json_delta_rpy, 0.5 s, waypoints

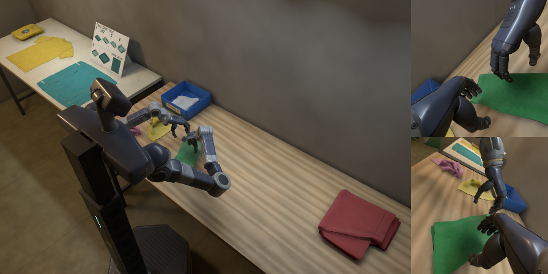R 461 -8 879, -9 7 -99, 40 91 3, 57, tips 15 10 124, 21 82 125, 4 83 126, -12 83 121, -28 85 109. L 497 121 880, -2 -11 -99, -90 43 -3, 58, tips 15 -10 124, 21 -83 126, 4 -83 125, -12 -83 122, -27 -86 110. Base. Camera -456 -1073 2305, 50 52 -69, 68 -73 -6

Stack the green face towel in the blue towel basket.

{"right": {"position": {"x": 45.2, "y": -0.2, "z": -28.9}, "rotation": {"roll": 2.2, "pitch": 2.5, "yaw": -20.0}, "grip": 0.60, "thumb": {"thumb_x": 0.1, "thumb_y": -0.3, "thumb_z": -0.1}, "index": {"index_x": 0.0, "index_y": 0.2, "index_z": 0.0}, "middle": {"middle_x": 0.0, "middle_y": -0.6, "middle_z": 0.0}, "ring": {"ring_x": 0.0, "ring_y": 0.1, "ring_z": 0.0}, "little": {"little_x": 0.4, "little_y": -0.3, "little_z": 0.0}}, "left": {"position": {"x": -24.2, "y": -33.6, "z": -28.9}, "rotation": {"roll": -3.6, "pitch": 0.6, "yaw": 19.8}, "thumb": {"thumb_x": 0.1, "thumb_y": 0.0, "thumb_z": 0.0}, "index": {"index_x": 0.0, "index_y": -0.2, "index_z": 0.0}, "middle": {"middle_x": 0.0, "middle_y": 0.6, "middle_z": 0.0}, "little": {"little_x": 0.1, "little_y": 0.0, "little_z": 0.0}}, "base": {"forward": 0.0, "left": 0.1, "turn_left": 0.0}}
